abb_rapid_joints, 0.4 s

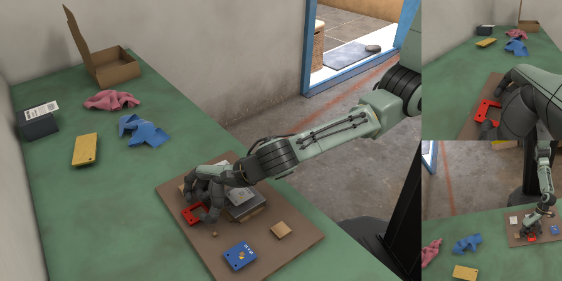R joints -13 5 84 -40 -56 108, 665 34 34, 55 21 -81, 36 -93 0, 32, tips 21 21 132, 21 92 133, 8 52 89, -13 48 80. Torso joints 783. Camera 651 558 657, -7 -78 -62, -98 18 -11
MoveAbsJ [-13.3,4.9,83.5,-40.3,-55.8,108.2], vmax, fine, tool0;
g_MoveTo 32.5;
Set_thumb [21.3,20.5,132.0];
Set_index [21.1,92.0,133.2];
Set_middle [8.2,52.1,89.4];
Set_ring [-13.3,48.3,79.6];
Set_torso [782.6];

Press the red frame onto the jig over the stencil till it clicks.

MoveAbsJ [-13.5,6.5,79.4,-41.5,-54.0,110.3], vmax, fine, tool0;
g_MoveTo 32.8;
Set_thumb [21.0,20.0,131.5];
Set_index [20.7,91.9,133.2];
Set_middle [8.2,52.2,89.0];
Set_ring [-13.2,48.6,79.2];
